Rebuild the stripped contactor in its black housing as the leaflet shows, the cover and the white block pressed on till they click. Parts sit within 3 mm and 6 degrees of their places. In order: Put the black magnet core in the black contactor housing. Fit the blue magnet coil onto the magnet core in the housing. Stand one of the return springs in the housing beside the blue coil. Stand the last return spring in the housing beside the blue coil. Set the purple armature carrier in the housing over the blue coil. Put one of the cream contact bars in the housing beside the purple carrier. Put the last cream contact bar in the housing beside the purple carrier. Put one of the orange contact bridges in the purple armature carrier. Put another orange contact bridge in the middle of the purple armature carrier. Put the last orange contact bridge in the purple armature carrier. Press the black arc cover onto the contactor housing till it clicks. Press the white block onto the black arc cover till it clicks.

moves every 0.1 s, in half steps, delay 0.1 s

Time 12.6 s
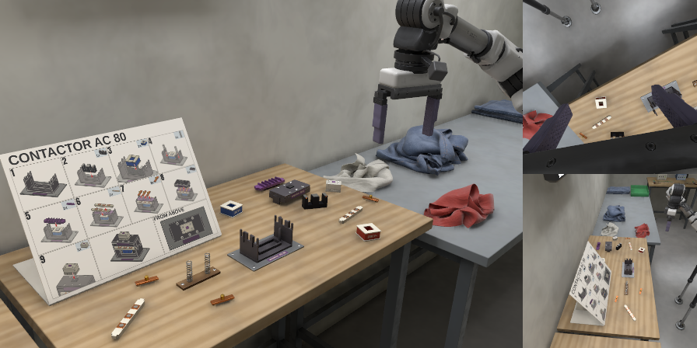C522 R569572487500600500411500455110e641549529

hold
B504502500
B513509501
B526517503
B538526504
B547532505
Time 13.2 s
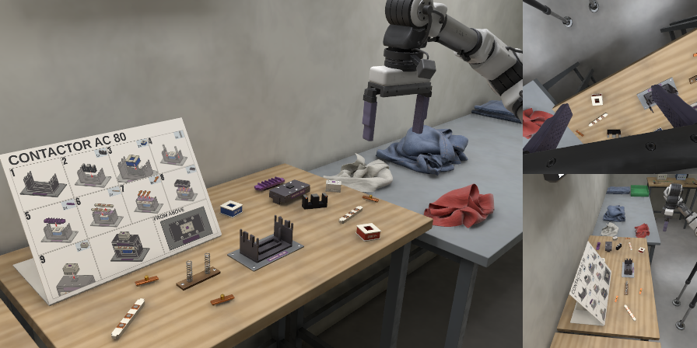C522 R560572491500600500411500454110e631549534

B552536505
B553536505
B550533505
B542528504
B532521503
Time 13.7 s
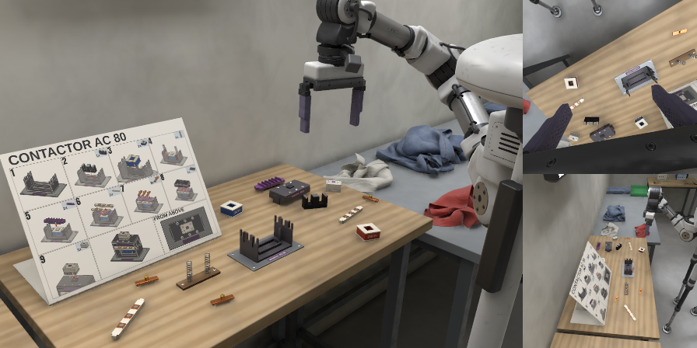C522 R531572504500600500412500453110e603549548

B518512502
hold
hold
hold
hold
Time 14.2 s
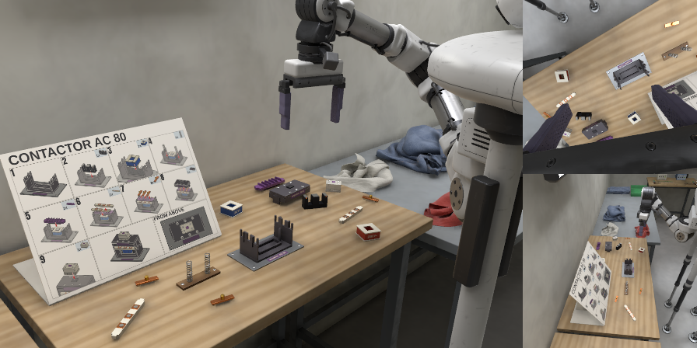C522 R527572506500600500412500453110e598549550

hold
hold
hold
R500520502500500500460
R501544504500504500460
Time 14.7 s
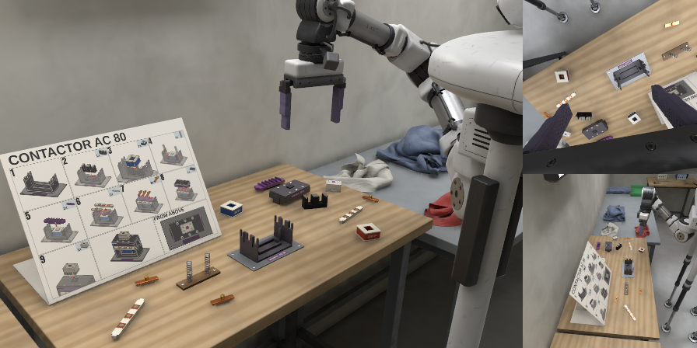C522 R526573506500600500412500453110e598550550

R502576516500512500460
R504594530500524500500
R509602551500540500460
R514596567500554500460
R516584581500564502466
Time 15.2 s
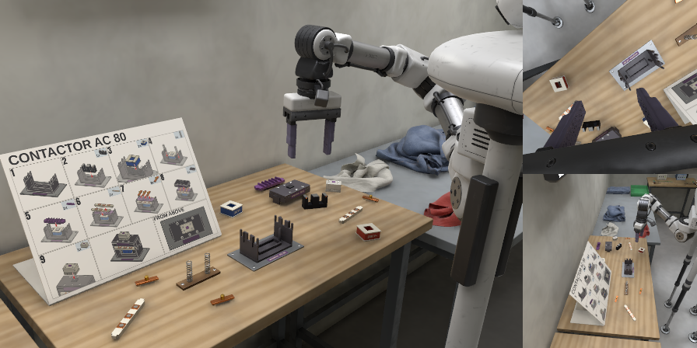C522 R528595516501600500403501477057e606559555

R515574587500568502500
R515564589500570500500e561514501
R515560589500570500500e554510498
R515556591500570500500e548508497
R515554591500570502500
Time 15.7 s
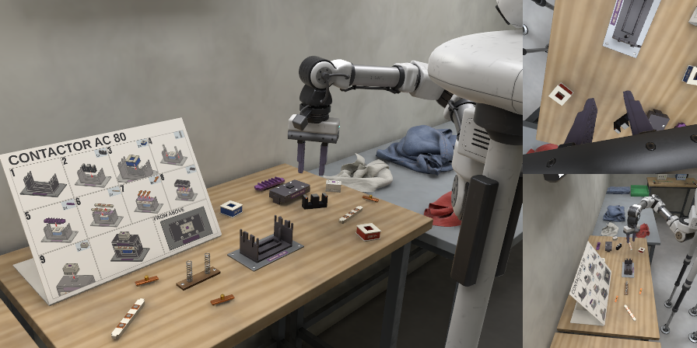C522 R532612538500600499407500536038e620563556

R515552591500568500500
R517552588500568500500
R517550588500570500500
R515548589502570500500
R514548585502566500500
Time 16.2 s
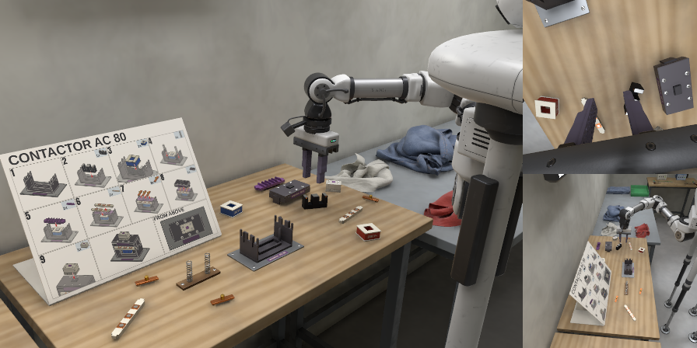C522 R536625560500600499444501583038e627566556

R513548575502560500500
R510544555500544502500
R505536534500526502500
R502522514500512500500
hold
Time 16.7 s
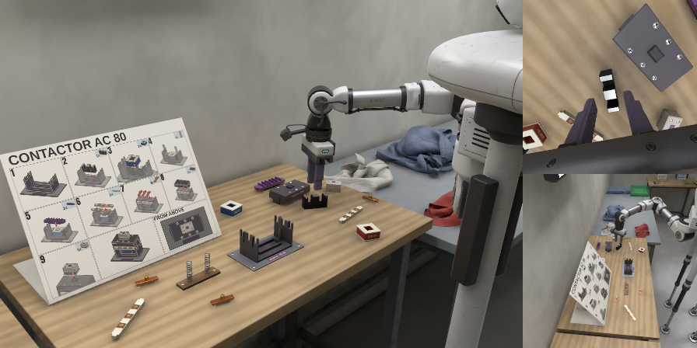C522 R538635573500600500475500597038e628570557

R500500500
hold
hold
R504520497
R506542497
R506550497
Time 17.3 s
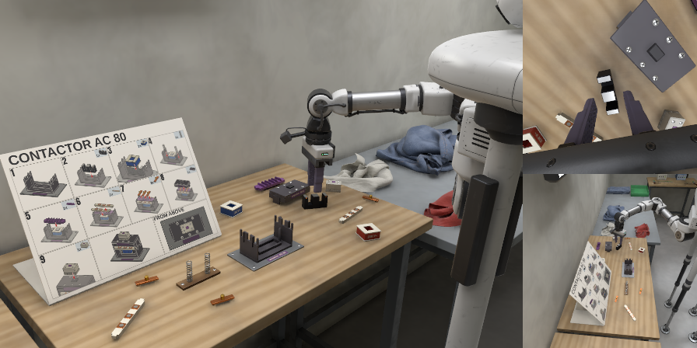C522 R539638572500600500475500597038e628572557

R502542498
R500524498
hold
hold
R500498500500500502475
hold
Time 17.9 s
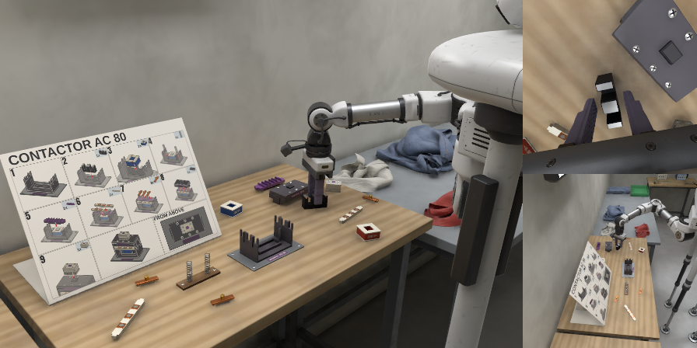C522 R539644572500600500475500597038e628574558

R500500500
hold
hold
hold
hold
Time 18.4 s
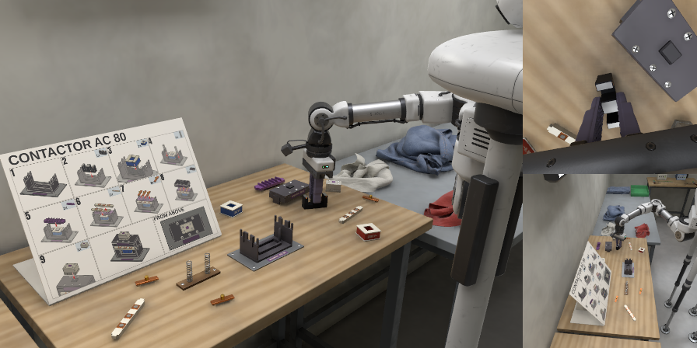C522 R539644572499600500475500597020e629574558

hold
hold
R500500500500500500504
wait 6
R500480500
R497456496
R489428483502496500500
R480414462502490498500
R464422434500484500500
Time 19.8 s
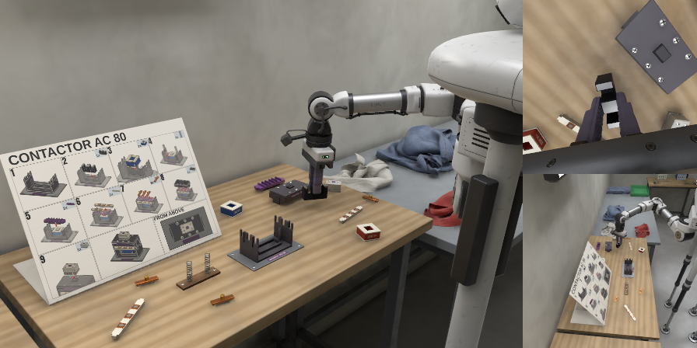C522 R537632569500600501472499596020e627568556

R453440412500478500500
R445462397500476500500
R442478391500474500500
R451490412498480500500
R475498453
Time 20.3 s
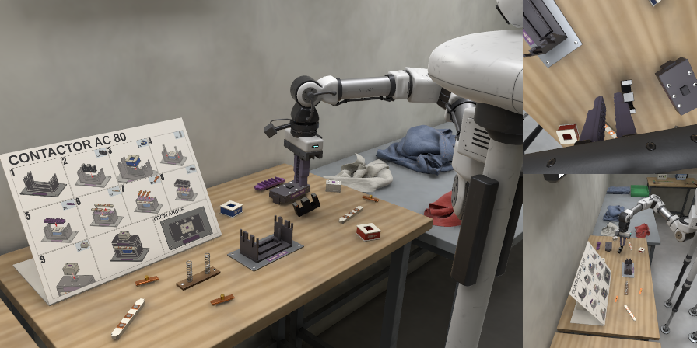C522 R524623545499600501454499589014e615562556

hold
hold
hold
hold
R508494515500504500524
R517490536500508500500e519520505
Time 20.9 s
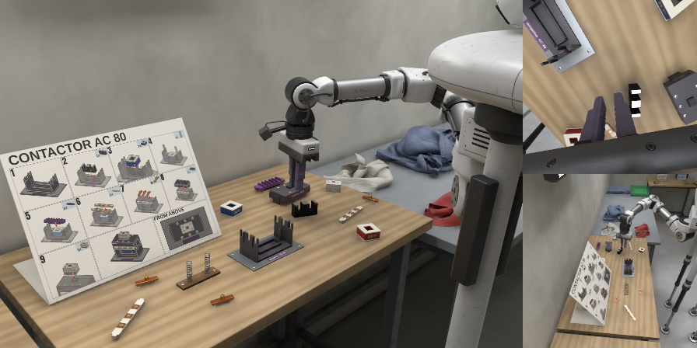C522 R523623544499600500453500589014e614562556

R527500561500514500500e532538510
R533520572500518500500e536542509
R530548564500516498500
R522568543500510498500
R509568521
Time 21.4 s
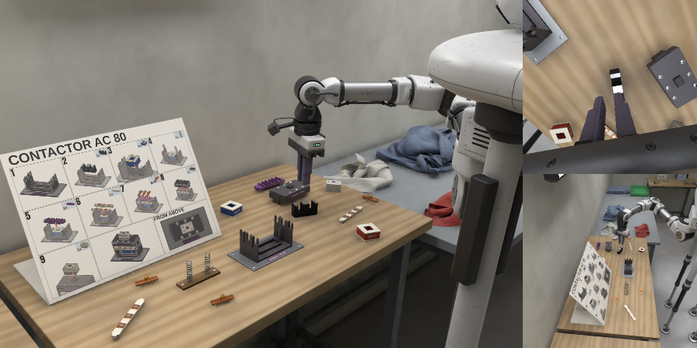C522 R530628558500600499464501593014e621571558

R503552508502502500500
R500528502
hold
hold
hold
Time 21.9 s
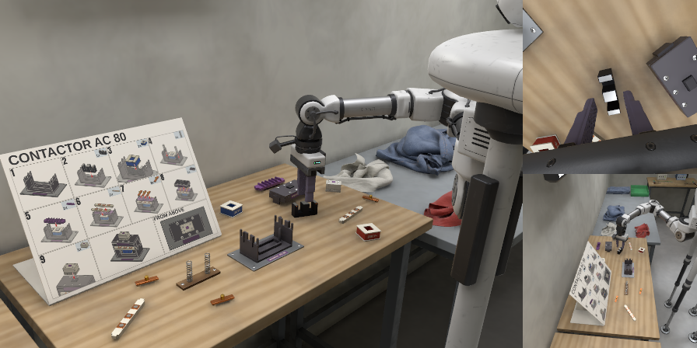C522 R531637560500600500466500594038e622574559

R500516500500500502500
R500532500
R502540500
R500532500
R500518498
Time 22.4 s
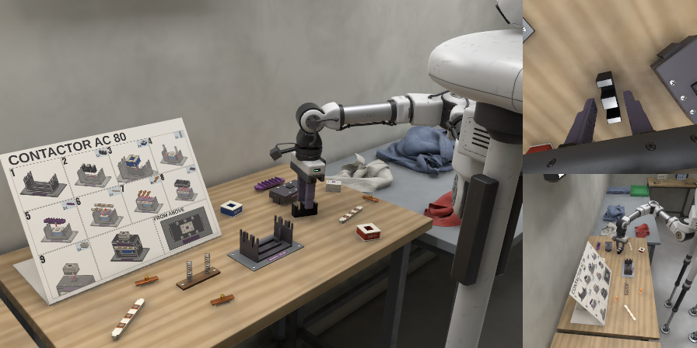C522 R531643560500600500466500594038e622577560

hold
hold
R500500500500500500475
hold
hold
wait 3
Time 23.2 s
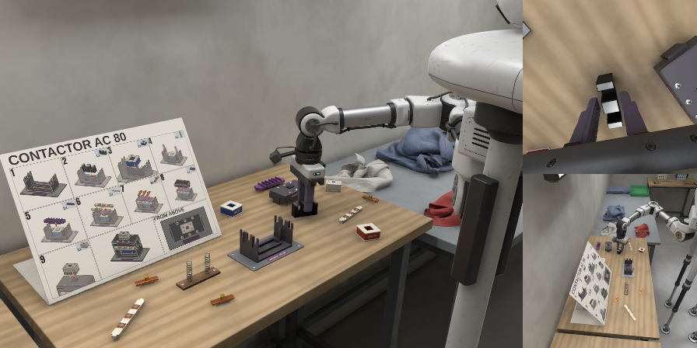C522 R531644560500600500466500594020e622578560

hold
hold
R500480500
R500458498500500500504
R492428485500496500500
R483412466500492500500
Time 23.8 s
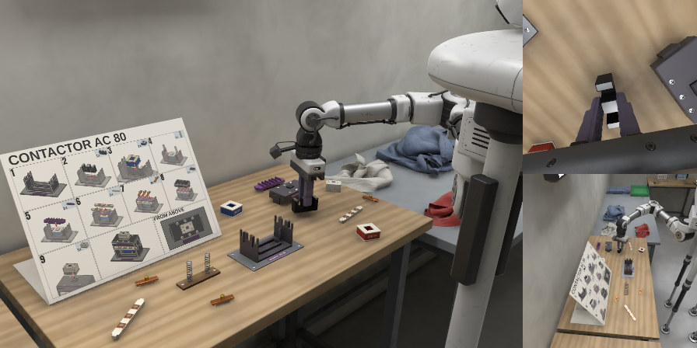C522 R531637559500600500465500594020e622574559

R467416438500486500500
R455436416500480500500
R445460399500476500500
R442476393498474500500
R441488389498474500500
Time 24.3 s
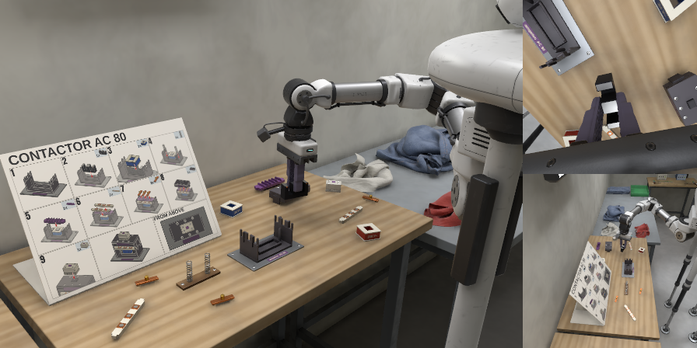C522 R519623538500600500450500586020e608566558

R442494391500474500500
R444500395500474502500
R450508404498476502500
R463514429498482500500
R475516455500490500500
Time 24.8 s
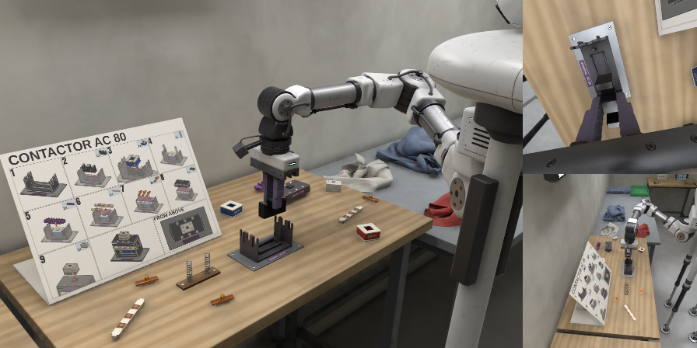C522 R507624514499600499433500574020e588565556

R489510479500494500500
R497504492
hold
hold
R500522500
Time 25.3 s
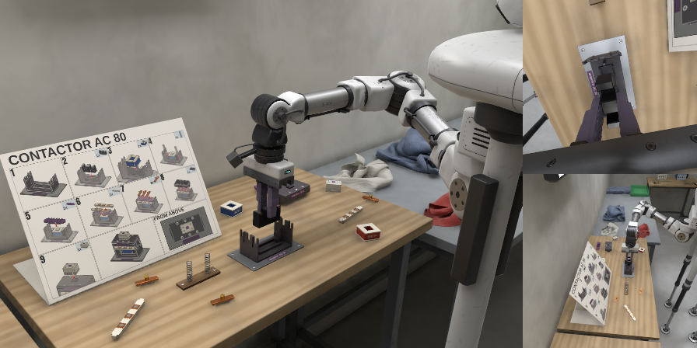C522 R505625511499600499431500572020e585566555

R502548500
R502560500
R500550500
R500530500
hold
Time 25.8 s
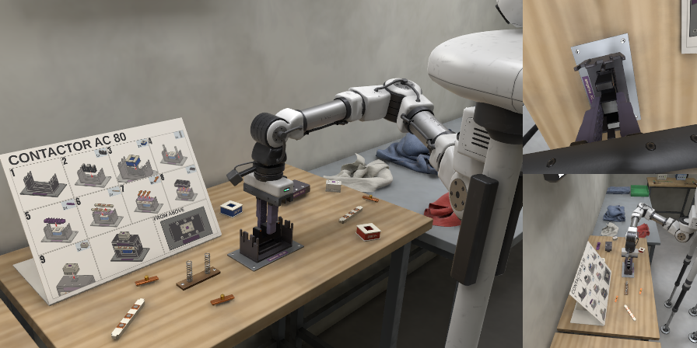C522 R505637511500600499431500572020e584571557

hold
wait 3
R500500500
R500504502
R500508502
R500510500
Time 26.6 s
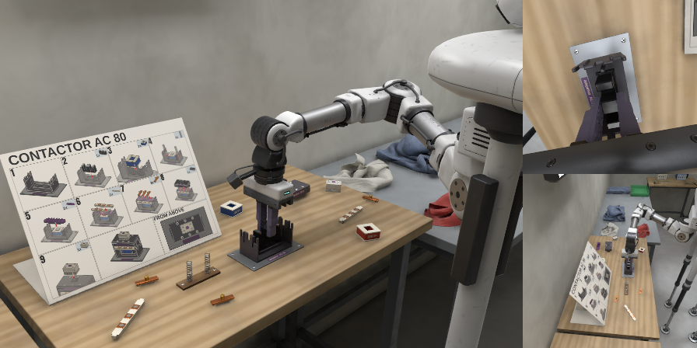C522 R505638511499600499431500572020e584571557

R500510498
R500510500
R500510500
R500510500
R500506500
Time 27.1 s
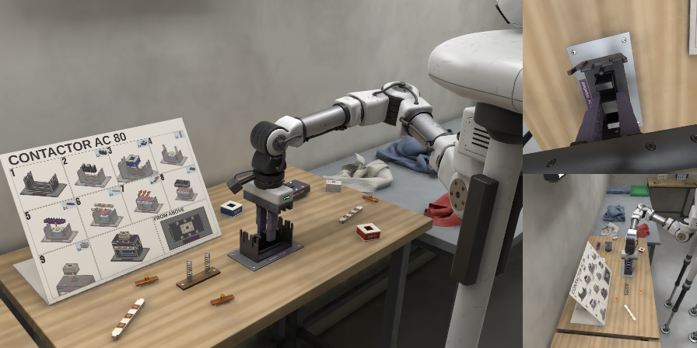C522 R505641511500600499431500572020e584573557

hold
hold
R500500500500500500510
R500500500500500500508
hold
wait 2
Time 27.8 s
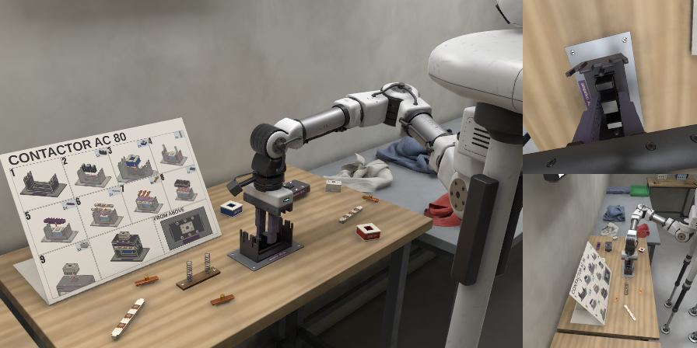C522 R505642511500600500431500572028e584573557

hold
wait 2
R500482500
R500462500
R500442502
R499438504500500500534
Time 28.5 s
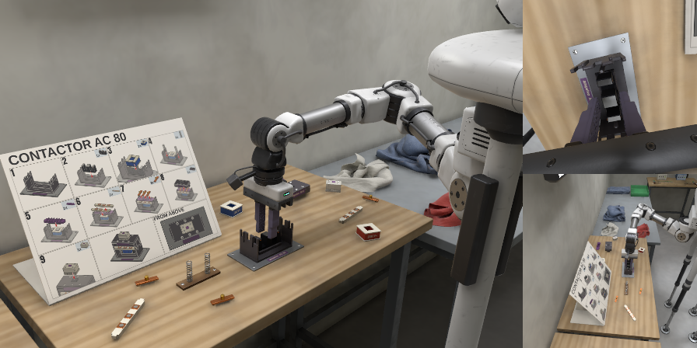C522 R505635511499600499431500572028e585570557

R489450524498498502500
R477468550497496505500
R465484580491492507500
R456490599489490510500
R449496610488488512500
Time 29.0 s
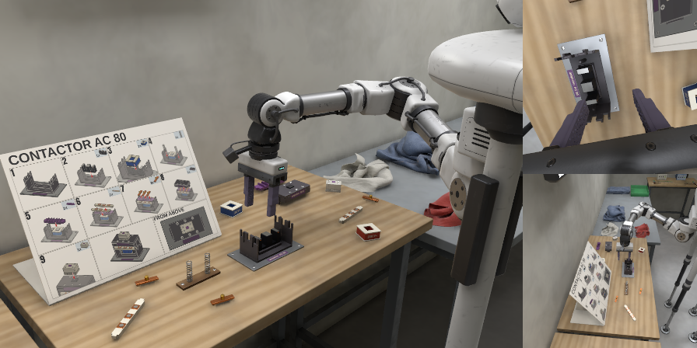C522 R499627525495600494428500569062e588571558

R448500613490488512500
R448506615490488512500
R450514612490488512500
R454528604487490510500
R461540591489490510500
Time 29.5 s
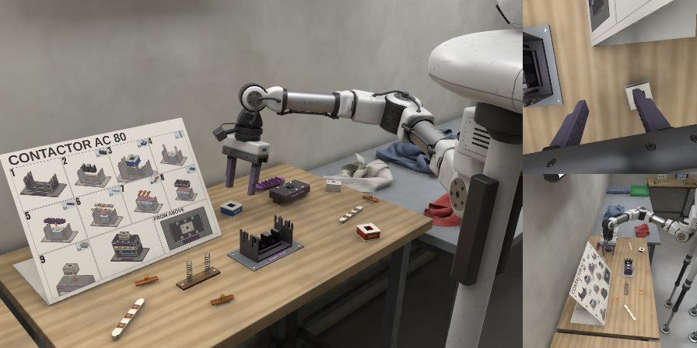C522 R487629553487598482421501561062e585581559

R472546559
R484542531
R493526507500500502500
R498512502
hold
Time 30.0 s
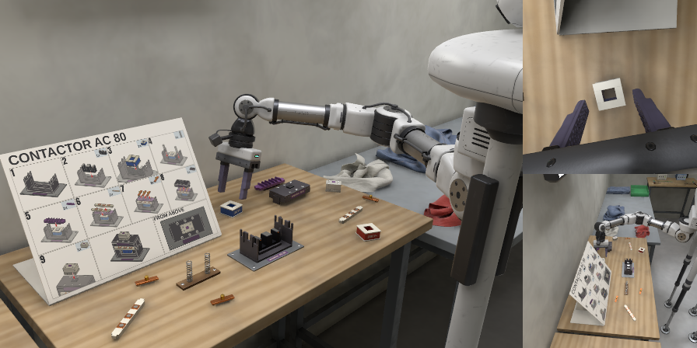C522 R483637561484597479419500559062e582587559

hold
hold
R499522494
R499544492
R499554492
R500544498
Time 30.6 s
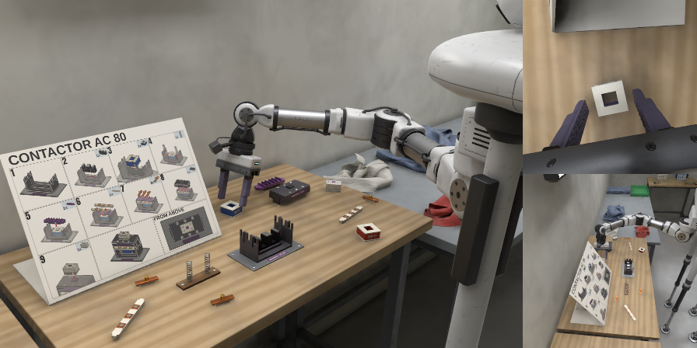C522 R483644560485597479419500559062e582591559

R500526500
hold
hold
R500500500500498500475
hold
hold
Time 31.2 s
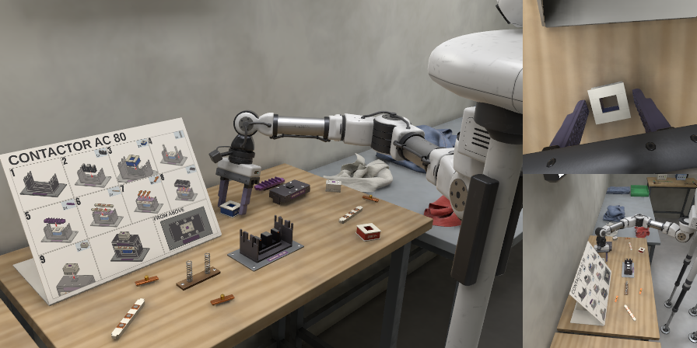C522 R483648560485597479419500558062e582593559

hold
hold
hold
hold
hold
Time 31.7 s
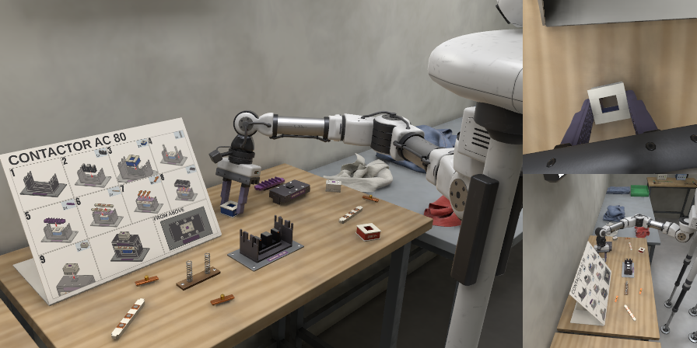C522 R483648560485597479419500558044e582593559

hold
R500500500500502500504
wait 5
R500476498
R503448493
R512418474500502500500
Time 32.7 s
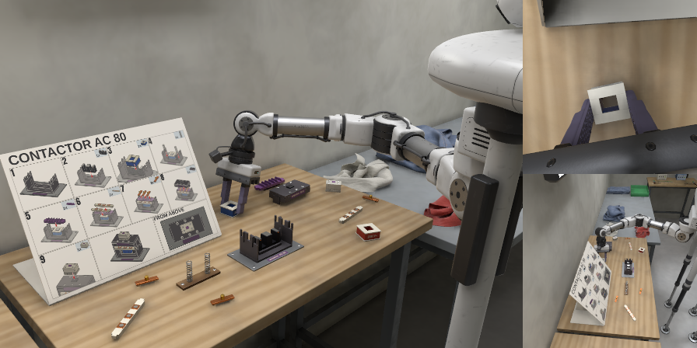C522 R483645560484597479419500559044e582590559

R523410450500504500500
R539420418500508500500
R549446394500512498500
R557470379498514498500
R559484374498514498500
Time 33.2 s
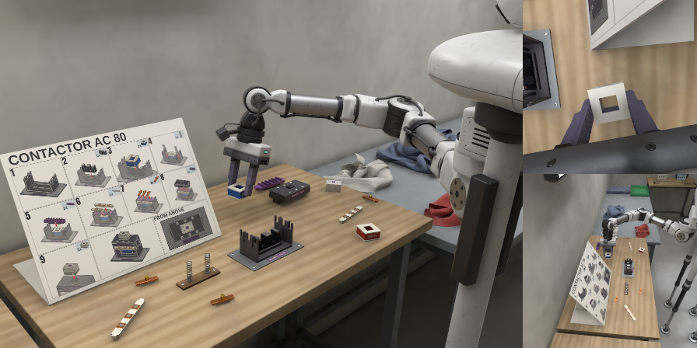C522 R491627542483597481423499564044e592580560

R559496374498512500500e537488503
R555506379500512500500e529490502
R546516400498510500500
R534524428498508498500
R517534463
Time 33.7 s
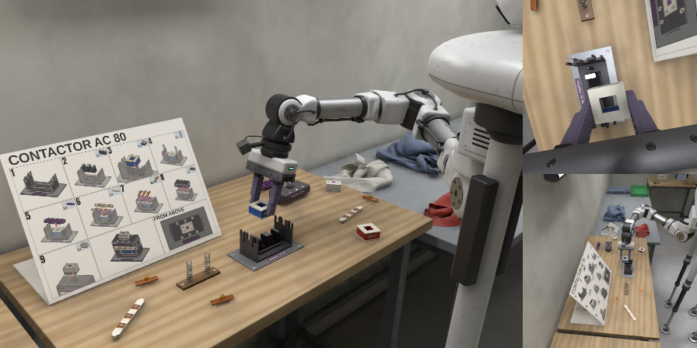C522 R504628514481597483430499572044e599577561

R506538485
R500528498
hold
hold
hold
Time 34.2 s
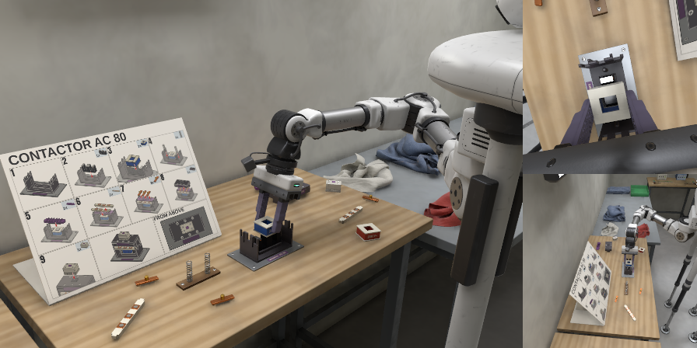C522 R505634511482597482431500572044e598580561

R500500500
R500504500
R500508500
R500510500
R500512500
R500512500
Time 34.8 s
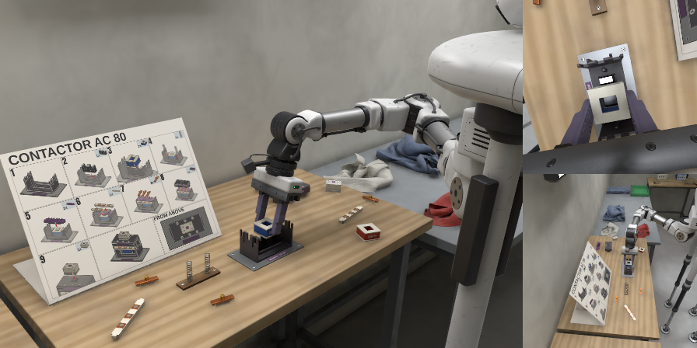C522 R505636511482597482431500572044e598580561

R500512500
R500510500
R500512500
R500512500
R500512500
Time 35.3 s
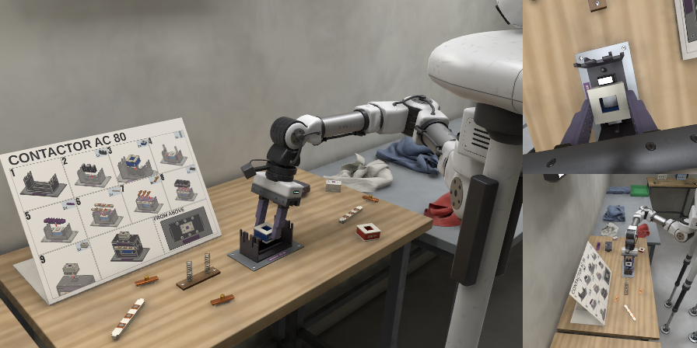C522 R505639511482597482431500572044e598582561

R500512500
R500512500
R500510500
R500506500
hold
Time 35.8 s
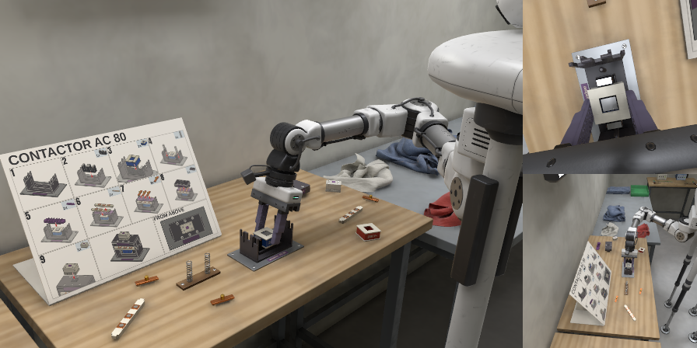C522 R505642511482597482431500572044e598583561

hold
hold
R500500500500500500510
R500500500500500500508
hold
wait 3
